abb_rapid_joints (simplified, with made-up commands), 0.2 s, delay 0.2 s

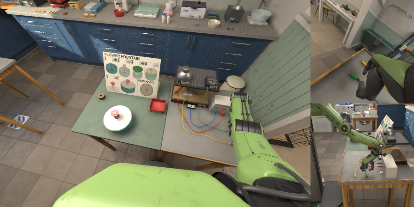R joints 39 26 31 -108 151, 422 -461 32, -3 -3 -100, -99 -12 3, 12, tips 17 28 106, 17 66 108, 7 43 74, -10 40 66. Torso joints 821. Base. Camera 119 6 743, 54 5 -84, 10 -100 0
MoveAbsJ [39.3,25.5,31.4,-107.8,150.6], v10, fine, tool0;
g_MoveTo 11.9;
Set_thumb [17.2,27.7,106.2];
Set_index [17.4,66.2,107.8];
Set_middle [6.5,43.1,73.6];
Set_ring [-9.9,39.9,65.9];
Set_torso [821.4];
Set_base [0.0,0.0,0.0];

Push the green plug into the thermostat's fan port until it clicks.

MoveAbsJ [41.5,25.5,24.8,-104.5,159.4], v150, fine, tool0;
Set_thumb [17.9,27.9,106.2];
Set_index [17.1,65.7,107.7];
Set_middle [6.5,43.2,73.5];
Set_ring [-9.8,40.0,65.8];
